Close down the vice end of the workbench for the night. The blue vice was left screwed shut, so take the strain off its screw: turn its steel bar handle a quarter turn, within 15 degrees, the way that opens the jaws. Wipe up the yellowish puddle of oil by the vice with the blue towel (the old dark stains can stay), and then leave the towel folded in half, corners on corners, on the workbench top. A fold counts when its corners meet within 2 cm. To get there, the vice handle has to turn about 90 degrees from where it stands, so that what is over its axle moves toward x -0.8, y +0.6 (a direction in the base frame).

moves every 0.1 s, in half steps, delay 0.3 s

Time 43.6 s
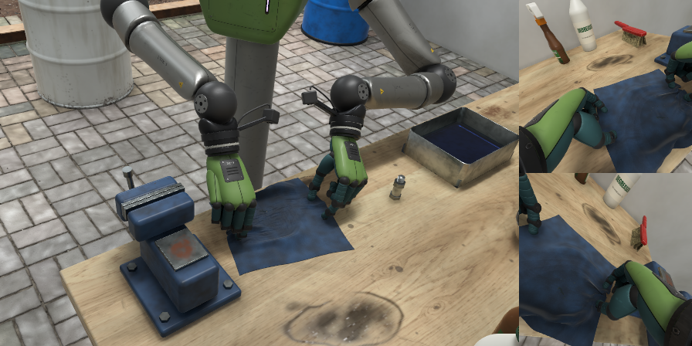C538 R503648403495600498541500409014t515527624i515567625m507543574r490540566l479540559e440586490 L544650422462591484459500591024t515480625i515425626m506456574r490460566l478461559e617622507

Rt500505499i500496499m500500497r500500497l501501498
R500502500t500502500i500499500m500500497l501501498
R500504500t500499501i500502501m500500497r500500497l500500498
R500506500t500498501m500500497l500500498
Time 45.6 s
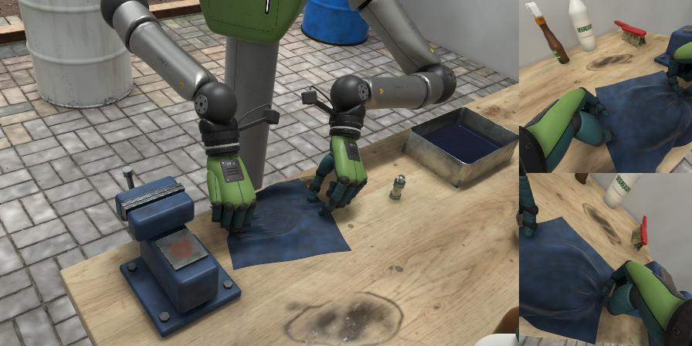C538 R503648403496600498541500409000t515539623i516555624m506544567r490541559l478541554e440587490 L543650423462591484459499591015t516476625i516436626m506456574r490460566l478461559e617622507

Rm500501498r500501499 Li500506500
Rr500501499l500500499 Lt498494499i500507499
Lt498494500i501507499
Rr500501499 Li501506499
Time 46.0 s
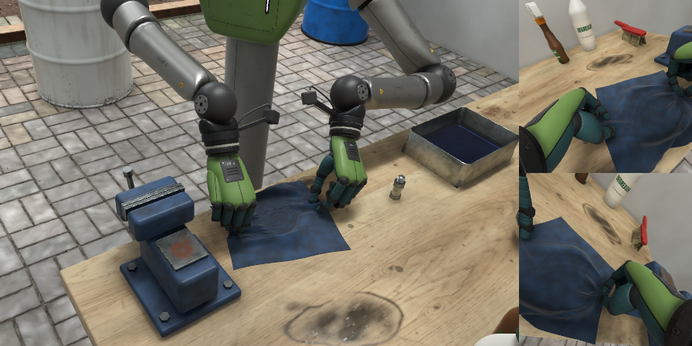C538 R503648403496600498541500409000t515539623i516555624m506544564r490542557l478542552e440587490 L543650423462591484459500591004t517469625i516443626m506456574r490460566l478461559e617622507

Lt498494500i501504499
Lt498492499i500503499
Lt498491499
Lt498489498
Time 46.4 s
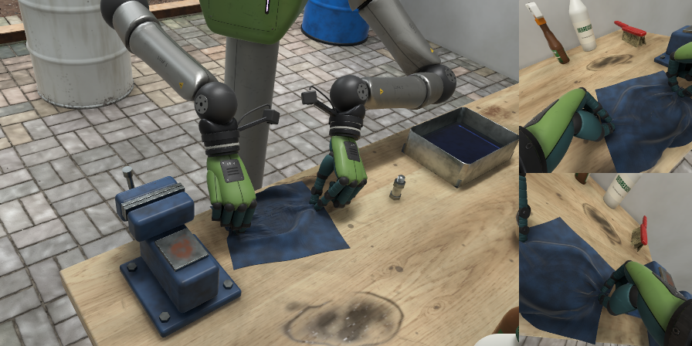C538 R503648403496600498541500409000t515539623i516555624m506545563r490543556l478542551e440587490 L543650423462591484459500591000t517466625i517450625m506456574r490460566l478461559e617622507

R499504498 Lt499489497i501507498
R499498498 L502500499t500483494i503514494m500500497r500500498l501500498
R500492500 L502494499t501477491i504520491r500500497
R500486500 L502486499i502521490m500500497l501499497
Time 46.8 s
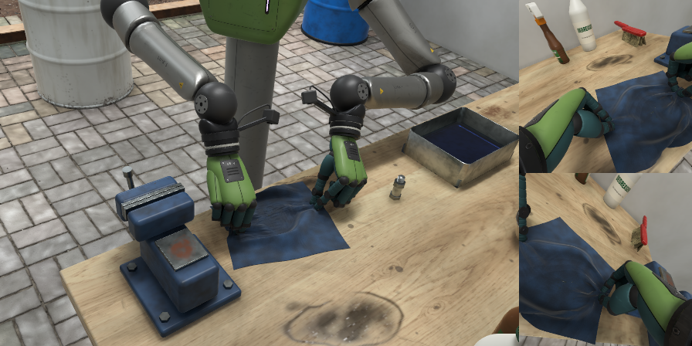C538 R503648403496600498541500409000t515539623i516555624m506545563r490543556l478542551e440587490 L543650423462591484459500591000t517464626i517449625m506456574r490460566l478461559e617622507

R500484500 L500482500t498483494i498515494m500500497r500500497
R500486500 L500484500t500488496i501511496m500500497r500500497l501500498
R500488500 L500488500t500488496m500500497l500500498
Lm500500497r500500497l500500498
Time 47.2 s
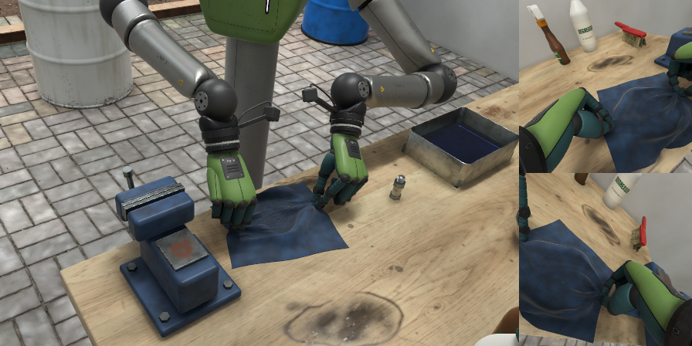C538 R503646403495600498541500409000t515539623i516555624m506545563r490543556l478542551e440586490 L544648423463591484459500591000t516463626i518449625m506456571r490460563l479460557e617622506

Lm500500497l500500498
Lm500500497r500499497l500499498
Lm500499498l500499498
Li500510496
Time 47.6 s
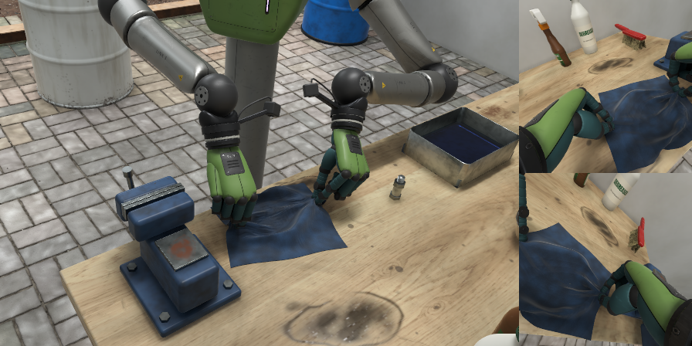C538 R503644403495600498541500409000t515539623i516555624m506545563r490543556l478542551e439585490 L544646422463591483459500591000t516464626i519450625m506456567r490460560l479460554e618621506

Lt499494498i499502499m500500502r500500502l501500501
Lt499505499i497488501m500500506r500500504l501501504
Lt499511499i497479501m500500506r500501508l500501504
Lt499513499i497477500m500500506l501502503
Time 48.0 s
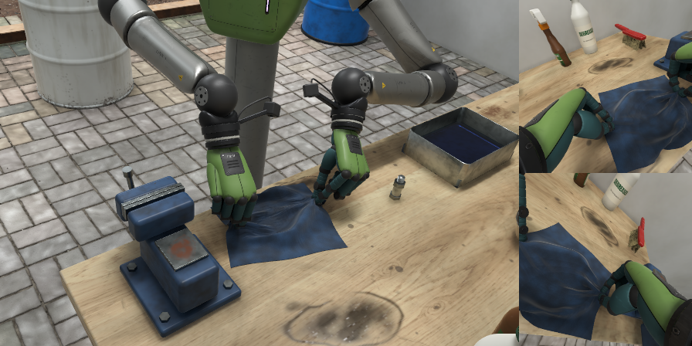C538 R503644403495600498541500409000t515539623i516555624m506545563r490543556l478542551e439585490 L544646422463591483459500591000t516465626i518451625m506455564r490459557l478459552e618621506

Lt500509499i499487499m500501504l500501503
Lm500501504
Lt500501500i500501500m500500502
L499498498l500500501
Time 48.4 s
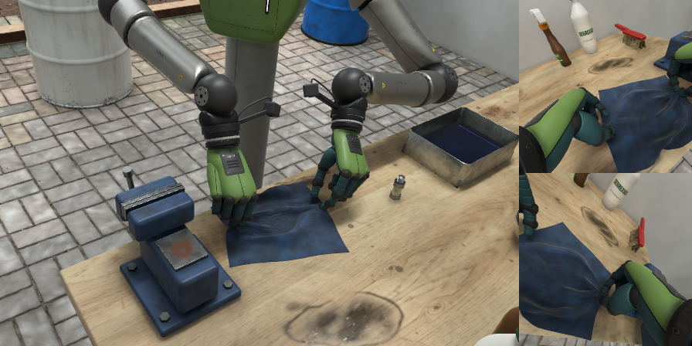C538 R503644403495600498541500409000t515539623i516555624m506545563r490543556l478542551e439585490 L544646422463591483459500591017t515475625i515431626m506456572r490460565l479461557e618621506

Ll500500501
hold
R500498500
hold
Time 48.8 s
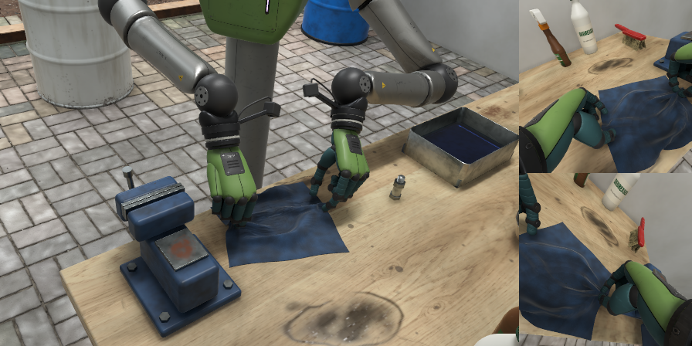C538 R503644403495600498541500409000t515539623i516555624m506545563r490543556l478542551e439585490 L544646422463591483459500591019t515477624i515429626m506456574r490460566l479461559e617621505

L500500497
L501500494500502500500
L501502494500504500500
L500502493500506500500
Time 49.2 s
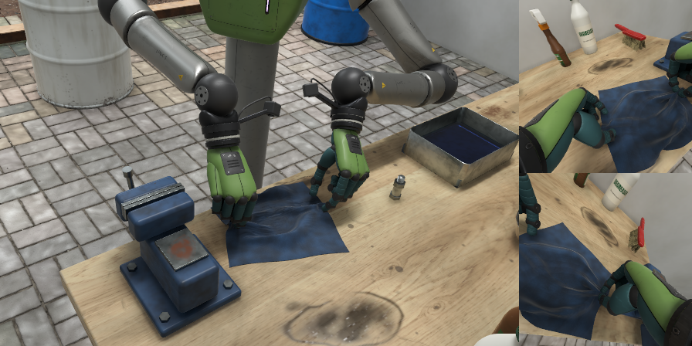C538 R503644403495600498541500409000t515539623i516555624m506545563r490543556l478542551e439585490 L544646422463591484459500591019t515477624i515430626m506456574r490460566l479461559e617621505

L501504492500508500500
L501504492500506500500
L501506494500504500500
L499508496500504500500
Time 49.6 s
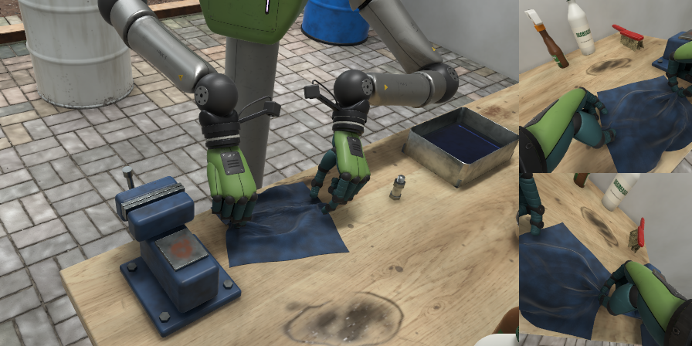C538 R503644403495600498541500409000t515539623i516555624m506545563r490543556l478542551e439585490 L544646421462591485462500593019t515477624i515430626m506456574r490460566l479461559e618621505

L499510498
L500512500
L500512500
L500512500
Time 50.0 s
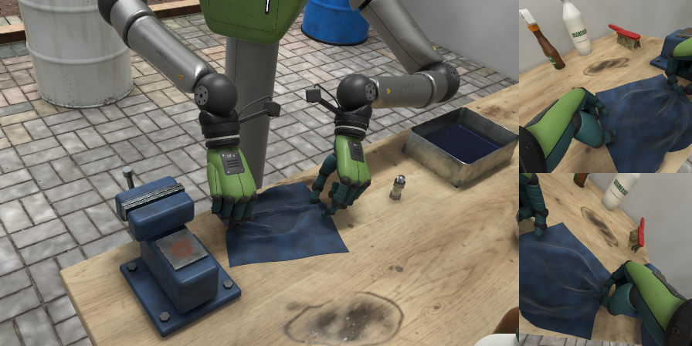C538 R503644403495600498541500409000t515539623i516555624m506545563r490543556l478542551e439585490 L544648420462591486466500594019t515477624i515430626m506456574r490460566l479461559e618620505

L500508500
L500506500
hold
hold
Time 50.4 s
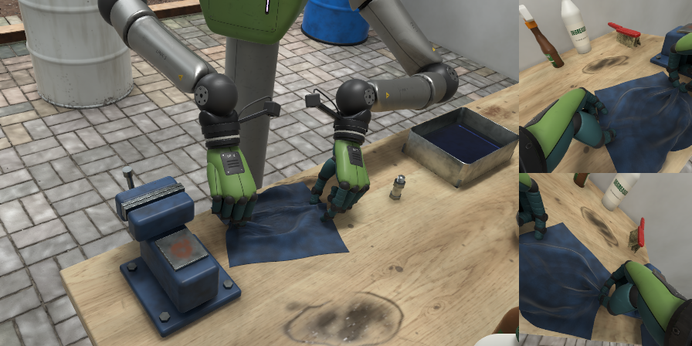C538 R503644403495600498541500409000t515539623i516555624m506545563r490543556l478542551e439585490 L544650420462591486466500594019t515477624i515430626m506456574r490460566l479461559e618621506

Lt500497500i500504500
Lt500495500i500506500
Li500506500
Lt500494500i501506500
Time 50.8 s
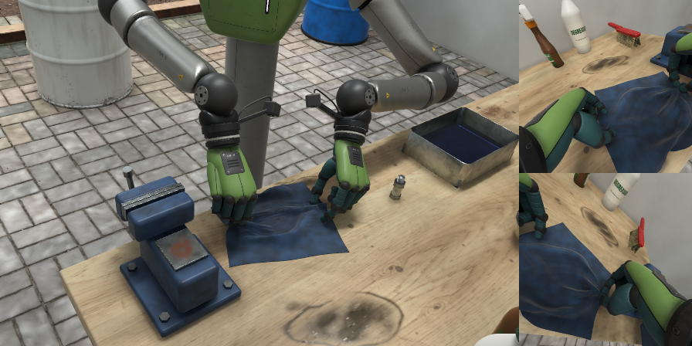C538 R503644403495600498541500409000t515539623i516555624m506545563r490543556l478542551e439585490 L544650420461591486466500594019t515477624i515430626m506456574r490460566l479461559e618621506

Lt499494500i500506500
Lt499494500i500506500
Lt499493500i500506500
L500506500t499492499i501506500
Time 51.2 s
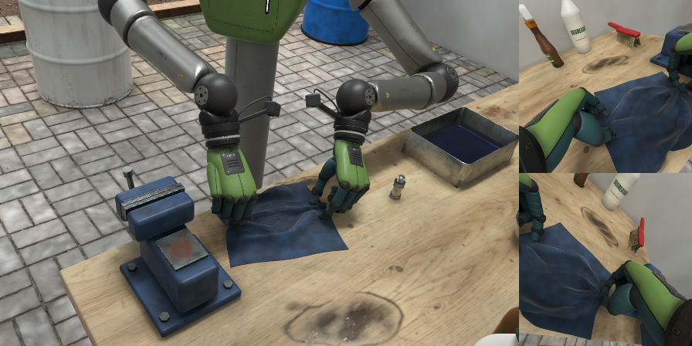C538 R503644403495600498541500409000t515539623i516555624m506545563r490543556l478542551e439585490 L544650420461591486466499594013t516475625i516437626m506456574r490460566l479461559e618621506

Lt499491499i501507500
Lt499492499i501507499
Lt498493499i501507498
Lt498493499i501506498
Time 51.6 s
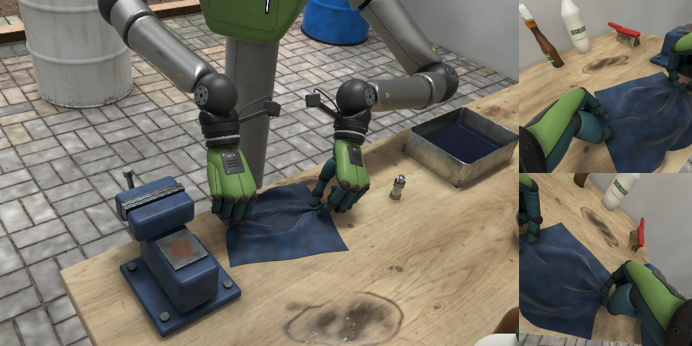C538 R503644403495600498541500409000t515539623i516555624m506545563r490543556l478542551e439585490 L544650420461591486466499594005t517470625i516444626m506456574r490460566l479461559e618621506

Lt498493499
Lt498493499
Lt498492499
Lt498491499
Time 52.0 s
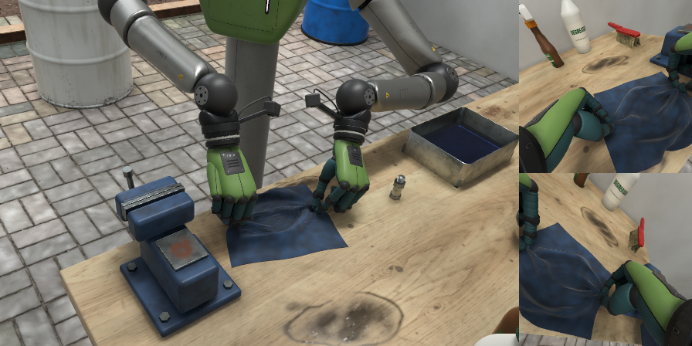C538 R503644403495600498541500409000t515539623i516555624m506545563r490543556l478542551e439585490 L544650420461591486466500594000t517466625i517450625m506456574r490460566l479461559e618621506

Lt498490499
Lt498493498i500501500
Lt499487495i501508497m500500498r500500499l500499499
Lt500480492i503516494m500500497r500500497l501500497
